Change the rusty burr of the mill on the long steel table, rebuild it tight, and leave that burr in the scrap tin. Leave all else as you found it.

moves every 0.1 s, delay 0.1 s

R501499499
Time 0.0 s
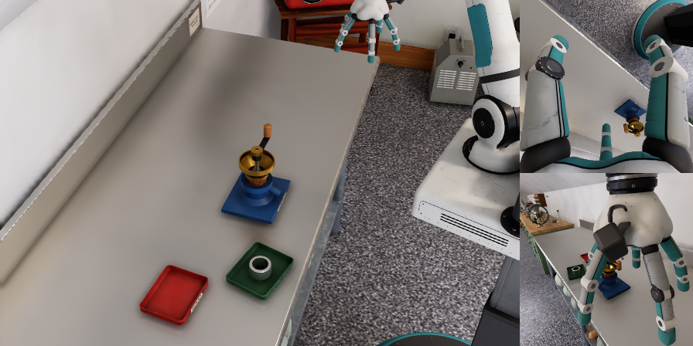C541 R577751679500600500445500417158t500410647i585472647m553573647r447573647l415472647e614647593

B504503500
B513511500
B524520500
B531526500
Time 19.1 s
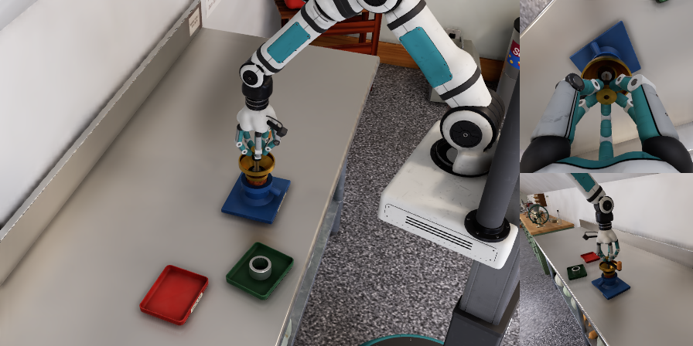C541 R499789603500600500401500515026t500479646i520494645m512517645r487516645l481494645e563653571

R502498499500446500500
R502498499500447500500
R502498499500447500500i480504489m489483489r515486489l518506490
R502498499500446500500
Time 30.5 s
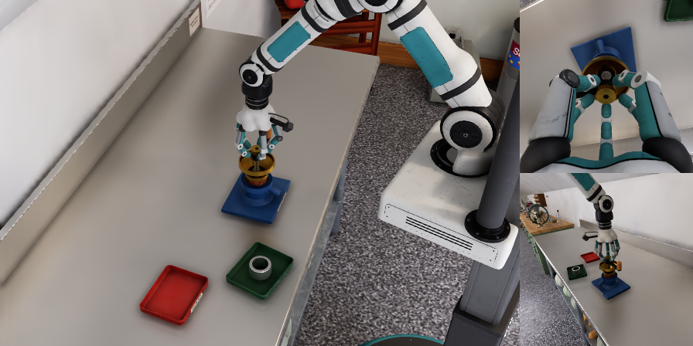C541 R499788603500600500401500511042t500471647i527491647m517524646r483523646l472491646e563653570

R501499500500554500500
R501499500500554500500
R501499500500553501500
R502499501500553501500
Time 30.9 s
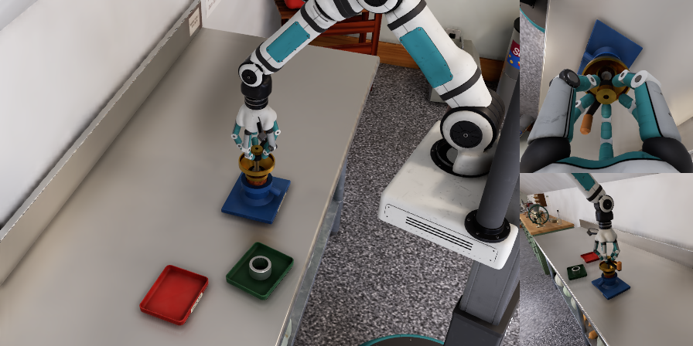C541 R499788603501600500438500579043t500471647i527491647m517524646r483523646l472491646e563653570

R502499501500554500500
R502499500500554500500
R501499500500554500500
R502499500500554501500
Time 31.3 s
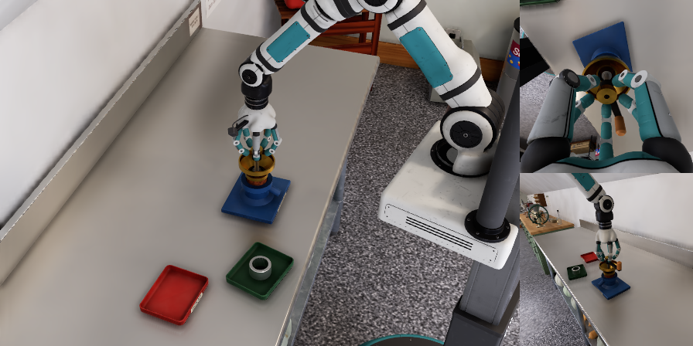C541 R499788603501600500513500599043t500471647i527491647m517524646r483523646l472491646e563653570

R502499500500554501500
R502499500500553500500
R501499501500553500500
R501499501500554500500
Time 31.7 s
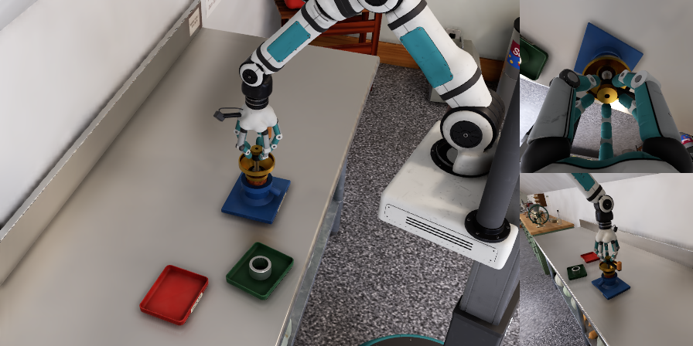C541 R499788603500600500580500561043t500471647i527491647m517524646r483523646l472491646e563653570

R502499500500551500500
R502499500500545500500
R501499500500536500500
R501499500500526500500
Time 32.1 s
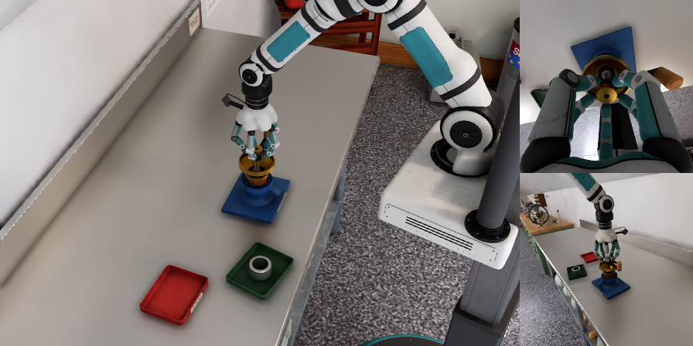C541 R499788603500600500600500494043t500471647i527491647m517524646r483523646l472491646e563653570

R502499500500516500500
hold
hold
Rt500501500
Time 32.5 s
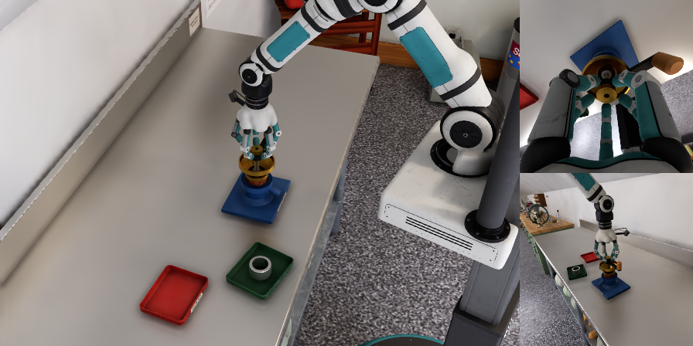C541 R499788603500600500597499474043t500471647i527491647m517524646r483523646l472491646e563653570

R501499500500499501500t500504500i497501500m498498500r502497500l503501500
R501499500500498501500t500505500i495502500m498497500r503496500l504501500
R502499501500496500500t500505500m498497500r503496500l504501500
R502499501500495500500t500505500i495502500m498497500r503496500l504501500
R501500500500490500500t500503500m498497500r502497500l504501500
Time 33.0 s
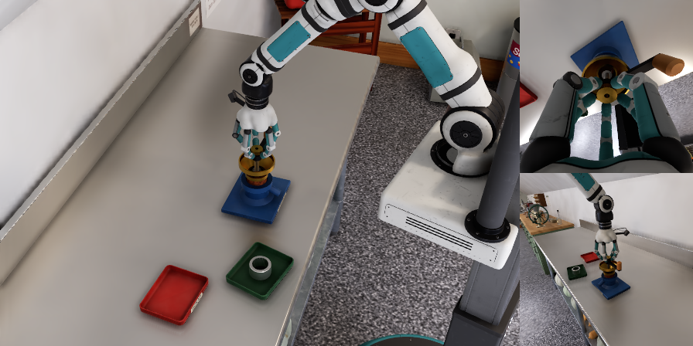C541 R499788603500600500597500477035t500476647i523492647m516522646r485520647l476492646e563653570

R502499500500482500500t500501500i499500500m498497500
R502499500500467500500t500504498i495501497m498497498r503496498l503501498
R502499500500454500500t500509495i486503493m494491495r508490494l510504494
R502499500500448500500t500512494i484504492m492489493r509488492l513505493
